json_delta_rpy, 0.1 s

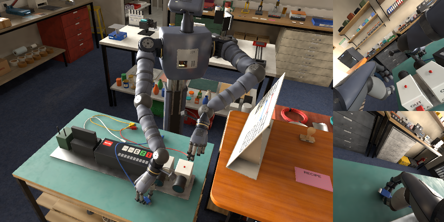R 718 -298 15, 6 5 -100, 50 -86 -1, 15, tips 15 32 124, 23 62 125, 6 62 125, -10 42 57, -21 41 52. L 628 -78 171, 31 -16 -94, -83 43 -35, 15, tips 15 -32 124, 23 -62 126, 6 -62 125, -9 -40 66, -21 -39 60. Base. Camera 1315 -339 979, -78 15 -60, 16 99 4

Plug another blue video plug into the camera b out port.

{"right": {"position": {"x": 0.1, "y": 0.1, "z": 11.2}, "grip": 0.01, "little": {"little_x": -0.3, "little_y": 0.9, "little_z": -0.8}}, "left": {"grip": 0.17}}
